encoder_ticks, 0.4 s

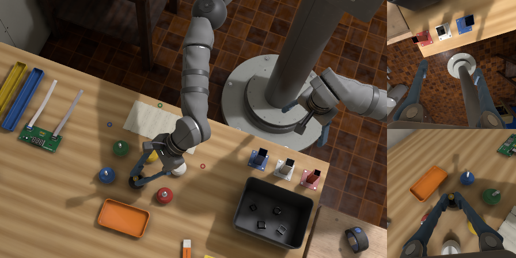R joints 76 3 -85 34 56 -73 -86, 847 -164 52, 62 -32 -71, -46 -89 0, 15. L joints 83 41 -78 113 131 -123 100, 472 158 150, 0 0 -100, -24 -97 0, 124. Camera 1110 132 1492, -31 -16 -94, -55 83 4
2911,2082,1084,2438,2680,1219,1068,15,2992,2514,1166,3330,3537,646,3188,124

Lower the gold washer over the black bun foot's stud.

2909,2080,1083,2434,2677,1224,1067,11,2992,2514,1166,3330,3537,646,3187,124
